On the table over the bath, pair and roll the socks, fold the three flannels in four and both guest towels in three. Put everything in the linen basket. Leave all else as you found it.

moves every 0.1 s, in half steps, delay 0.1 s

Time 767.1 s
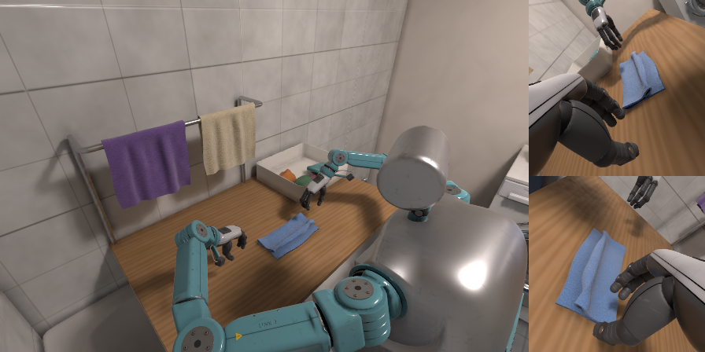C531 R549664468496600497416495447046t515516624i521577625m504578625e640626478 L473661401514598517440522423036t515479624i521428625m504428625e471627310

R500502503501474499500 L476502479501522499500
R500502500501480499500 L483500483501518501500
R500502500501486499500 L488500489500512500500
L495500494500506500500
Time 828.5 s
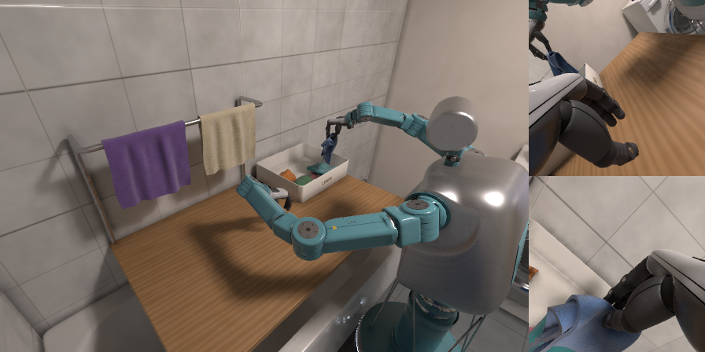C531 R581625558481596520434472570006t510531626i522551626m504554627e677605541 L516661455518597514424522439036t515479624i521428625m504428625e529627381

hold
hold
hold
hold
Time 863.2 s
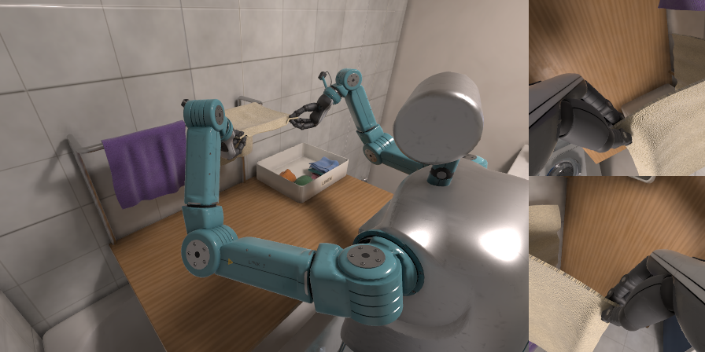C531 R524568465405510470508599507000t514536625i522549625m505548626e605597467 L482568426539510591508401508000t514462625i521450626m504451626e470596344

R509472492492502500500e511476506 L508472491500498492500e493476490
R504486496e505486503 L503484495e496488493
R501494499
L500500500499500499500
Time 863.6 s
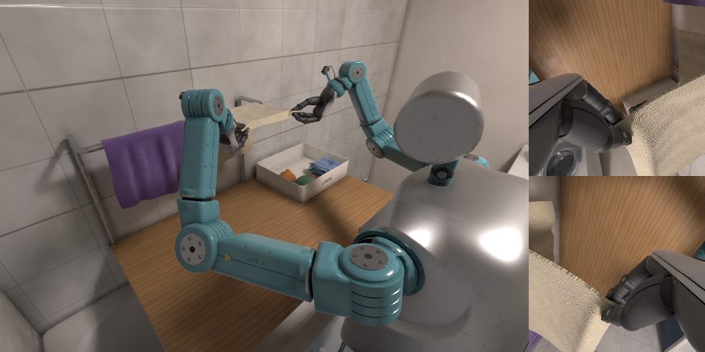C531 R525564463405509471509600503000t514536625i522549625m505548626e606593468 L483564425539509592504400508000t514462625i521450626m504451626e470593343

hold
hold
hold
hold
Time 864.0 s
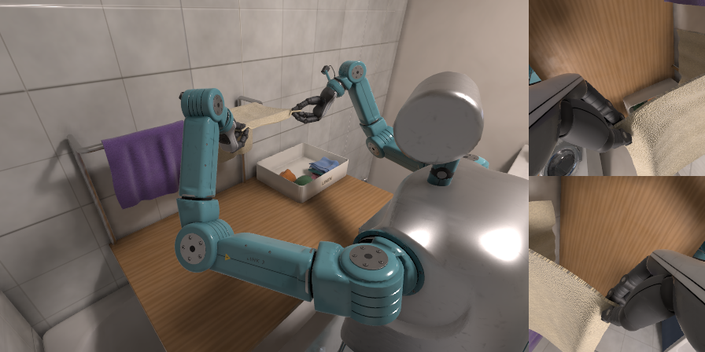C531 R525564463405509471509600503000t514536625i522549625m505548626e606593468 L483564425539509592503400508000t514462625i521450626m504451626e470592343

hold
hold
hold
hold
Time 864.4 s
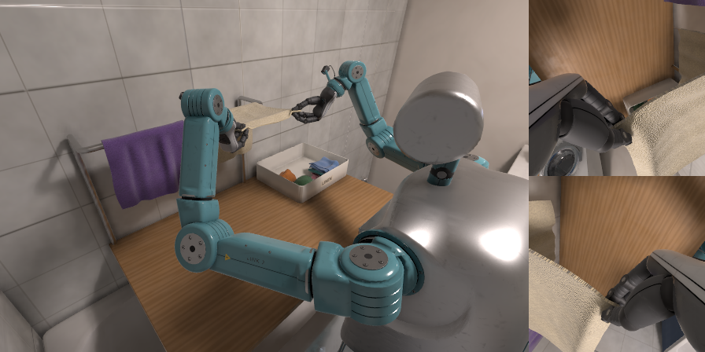C531 R525564464405509471509600503000t514536625i522549625m505548626e606593468 L483564425539509592503400508000t514462625i521450626m504451626e470592343

hold
hold
hold
hold
hold
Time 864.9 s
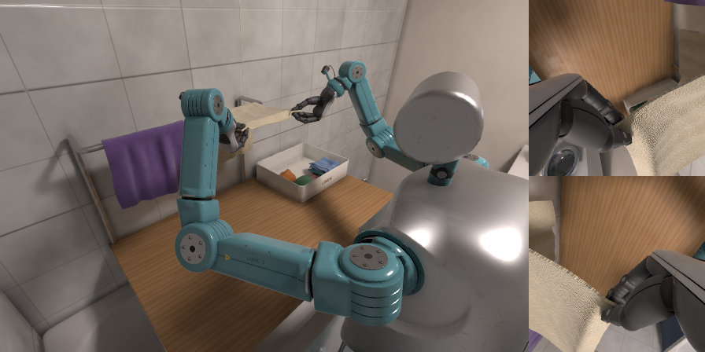C531 R525564463405509471509600503000t514536625i522549625m505548626e606593468 L483564425539509592503400508000t514462625i521450626m504451626e470592343

hold
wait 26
B494500500
B481500500
R504498496 B466500500
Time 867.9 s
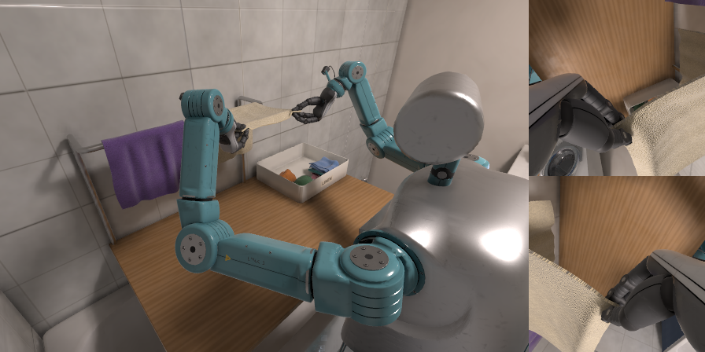C531 R526565462405509471509600502000t514536625i522549625m505548626e609594465 L484565424539509592503400509000t514462625i521450626m504451626e472593340

B454500500
B448500501
B448500501
B455500500
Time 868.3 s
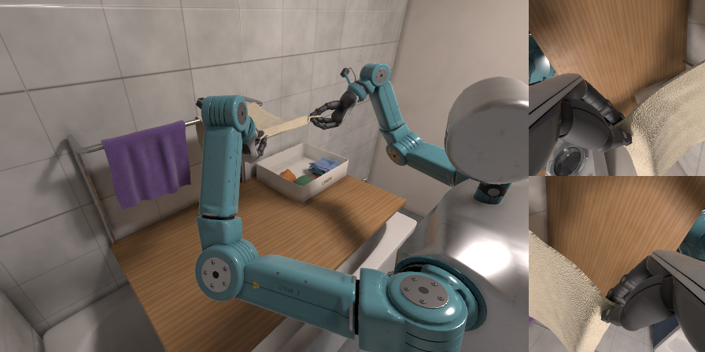C531 R542564444405509470508600503000t514536625i522549625m505548626e623594449 L500564406538509592503400508000t514462625i521450626m504451626e486592324

B468500500
B484500500
hold
hold
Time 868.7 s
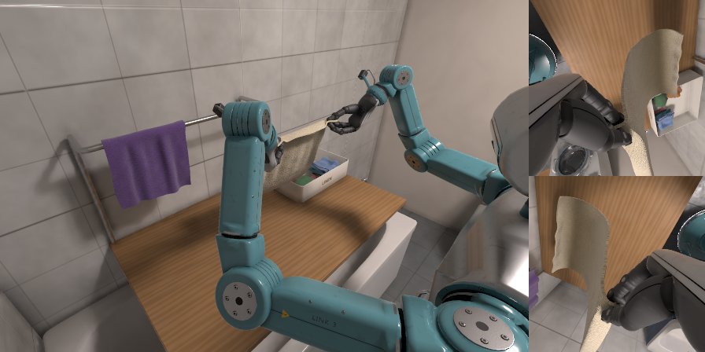C531 R548564438405509471508600503000t514536625i522549625m505548626e629594442 L506564399538509592503400508000t514462625i521450626m504451626e493593317

hold
hold
hold
hold
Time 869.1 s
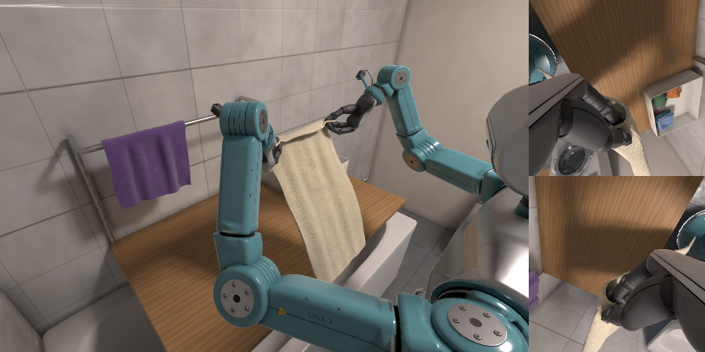C531 R548564438405509470509600503000t514536625i522549625m505548626e629594443 L505564400538509592503400508000t514462625i521450626m504451626e492592318

hold
hold
hold
hold
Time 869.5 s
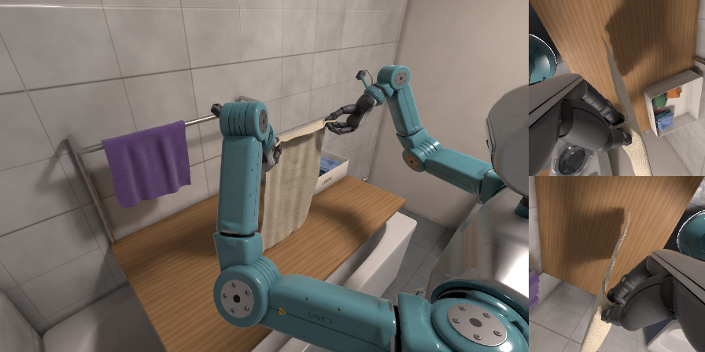C531 R548564438405509470509600503000t514536625i522549625m505548626e629594443 L505564400538509592503400508000t514462625i521450626m504451626e492592318

L500500500
hold
hold
hold
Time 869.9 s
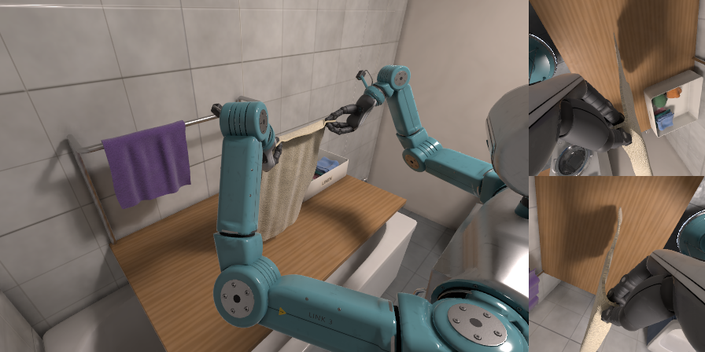C531 R548564438405509470509600503000t514536625i522549625m505548626e629594443 L505564400538509592503400508000t514462625i521450626m504451626e492592318

hold
hold
hold
hold
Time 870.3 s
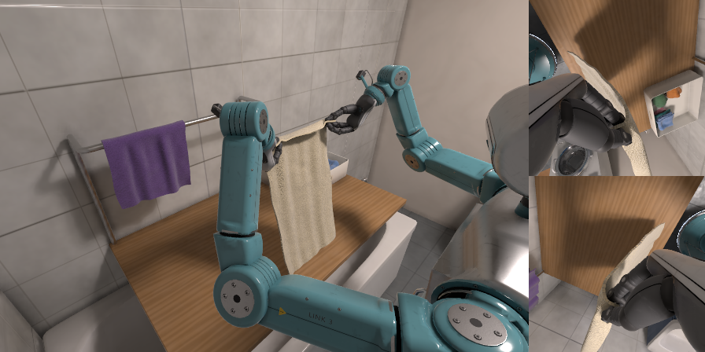C531 R548564438405509470509600503000t514536625i522549625m505548626e629594443 L505564400538509592503400508000t514462625i521450626m504451626e492592318

hold
hold
hold
hold
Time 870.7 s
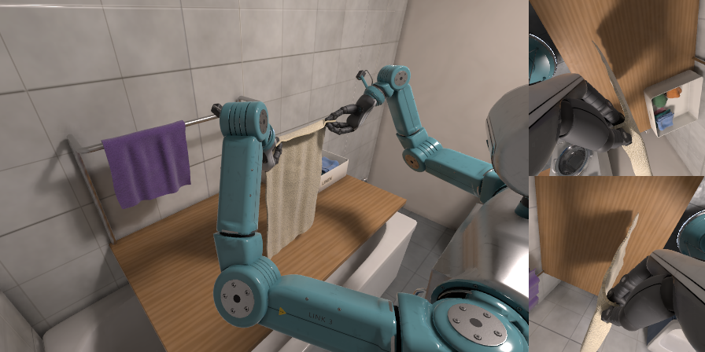C531 R548564438405509470509600503000t514536625i522549625m505548626e629594443 L505564400538509592503400508000t514462625i521450626m504451626e492592318

hold
hold
hold
hold
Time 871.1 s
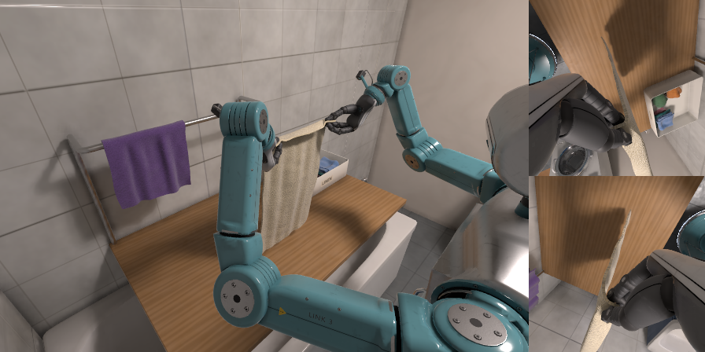C531 R548564438405509470509600503000t514536625i522549625m505548626e629594443 L505564400538509592503400508000t514462625i521450626m504451626e492592318

hold
hold
hold
hold
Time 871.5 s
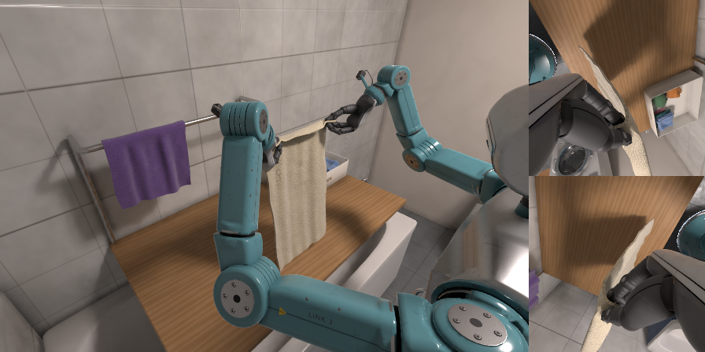C531 R548564438405509470509600503000t514536625i522549625m505548626e629594443 L505564400538509592503400508000t514462625i521450626m504451626e492592318

hold
hold
hold
hold
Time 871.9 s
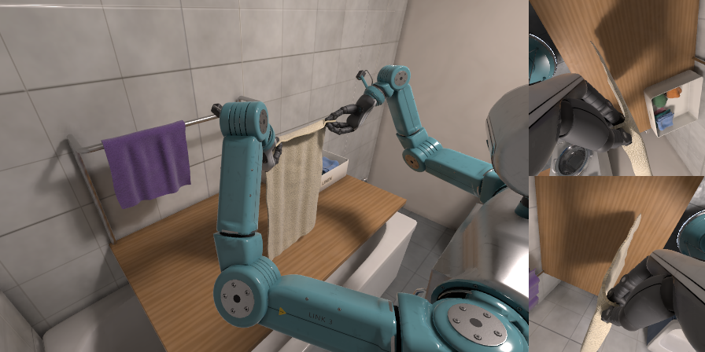C531 R548564438405509470509600503000t514536625i522549625m505548626e629594443 L505564400538509592503400508000t514462625i521450626m504451626e492592318

hold
hold
hold
hold
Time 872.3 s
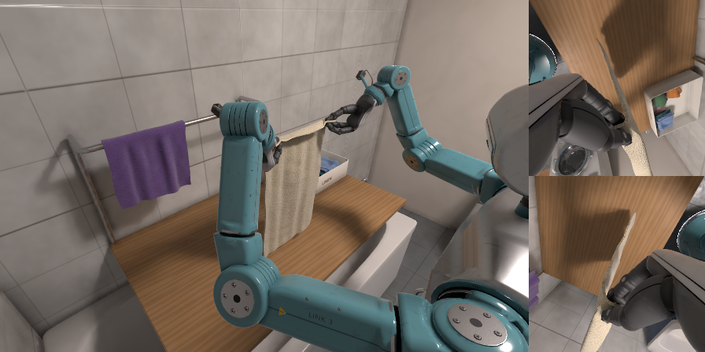C531 R548564438405509470509600503000t514536625i522549625m505548626e629594443 L505564400538509592503400508000t514462625i521450626m504451626e492592318

hold
hold
hold
hold
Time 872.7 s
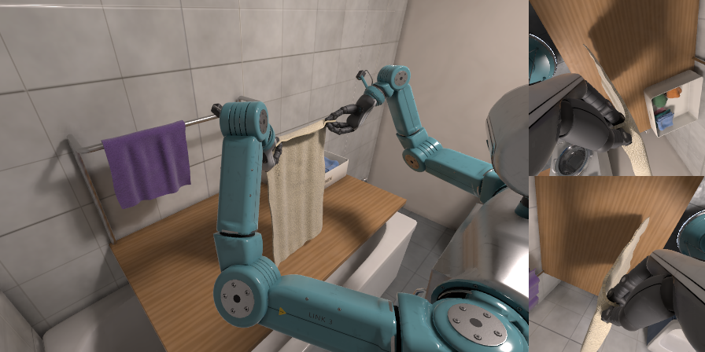C531 R548564438405509470509600503000t514536625i522549625m505548626e629594443 L505564400538509592503400508000t514462625i521450626m504451626e492592318

hold
hold
hold
hold
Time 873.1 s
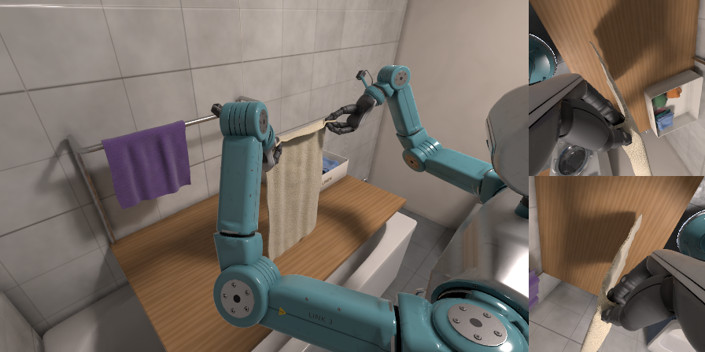C531 R548564438405509470509600503000t514536625i522549625m505548626e629594443 L505564400538509592503400508000t514462625i521450626m504451626e492592318

hold
hold
hold
hold
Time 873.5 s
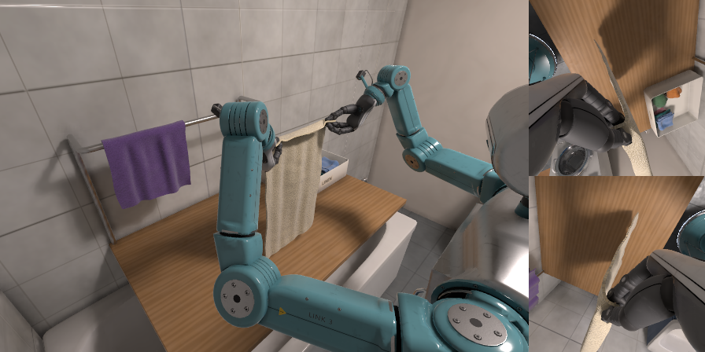C531 R548564438405509470509600503000t514536625i522549625m505548626e629594443 L505564400538509592503400508000t514462625i521450626m504451626e492592318

hold
hold
hold
hold
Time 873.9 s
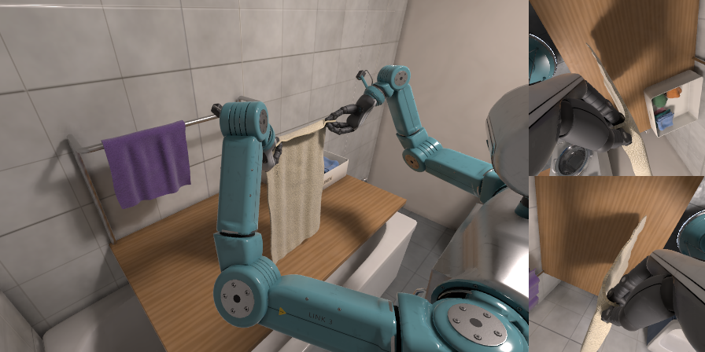C531 R548564438405509470509600503000t514536625i522549625m505548626e629594443 L505564400538509592503400508000t514462625i521450626m504451626e492592318

hold
hold
hold
hold
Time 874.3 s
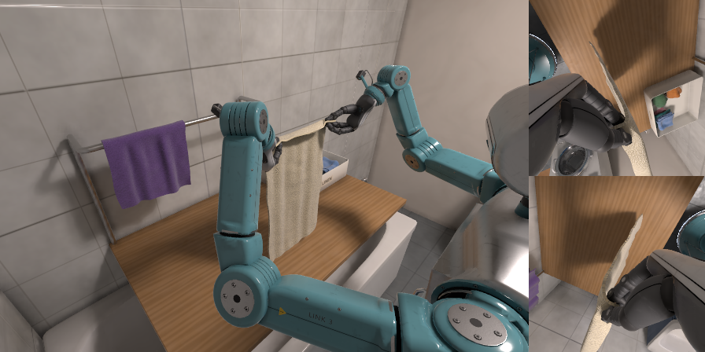C531 R548564438405509470509600503000t514536625i522549625m505548626e629594443 L505564400538509592503400508000t514462625i521450626m504451626e492592318

hold
hold
hold
hold
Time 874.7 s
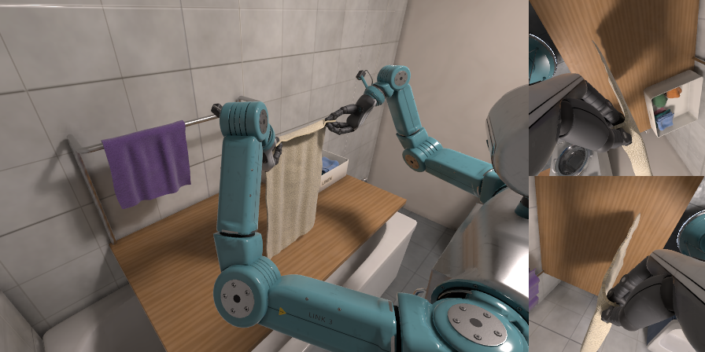C531 R548564438405509470509600503000t514536625i522549625m505548626e629594443 L505564400538509592503400508000t514462625i521450626m504451626e492592318

R494500505 L494500505
R489500512e505490503 L489500512
R483500517500502500500e510484505 L483500520500498500500
R480500523e504486502 L479502524
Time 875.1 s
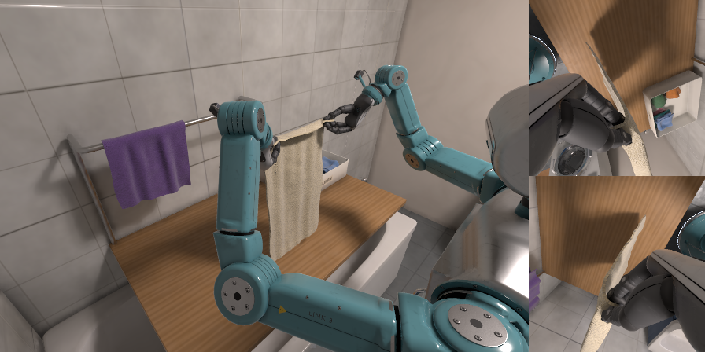C531 R546564440405509471509600503000t514536625i522549625m505548626e630592443 L503564402538509592503400509000t514462625i521450626m504451626e493592319

R477502526499502501500 L477502526
R473502527500502500500 L476500527503498500500
R474502528501504501500 L474500528501496499500
R476500527 L474502528500496500500
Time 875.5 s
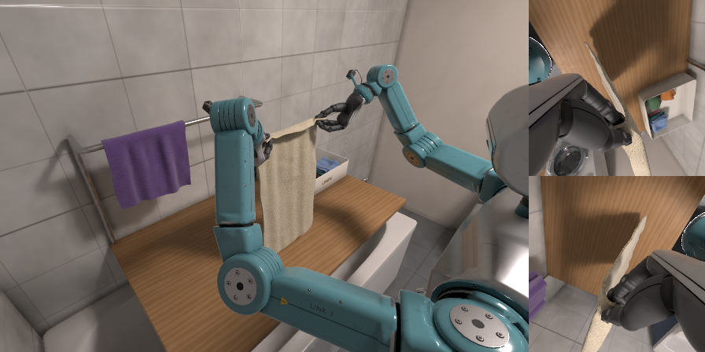C531 R540565446404509472508600503000t514536625i522549625m505548626e627589442 L498565408537508593503400508000t514462625i521450626m504451626e494590322

R476500527500504500500 L476502527
R474500528 L476500527501498501500
R473502527499504501500 L476500527501496499500
R474502528 L476502527501496499500
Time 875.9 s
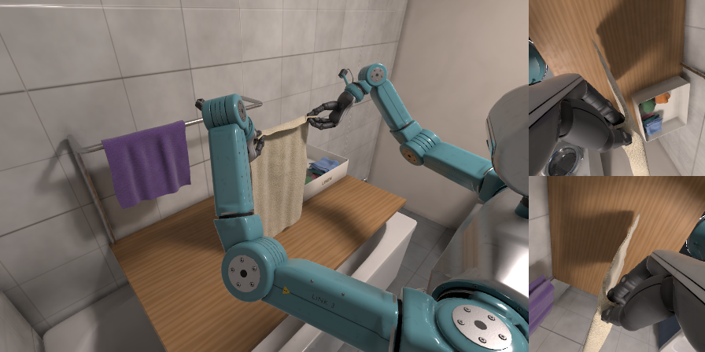C531 R535565452404508474508600502000t514536625i522549625m505548626e623586441 L493565414536508593503400508000t514462625i521450626m504451626e496587325

R476502527 L474500528
R475500525501502501500 L474500528
R475500525501504501500 L476502527500496500500
R476502527500504500500 L476502527
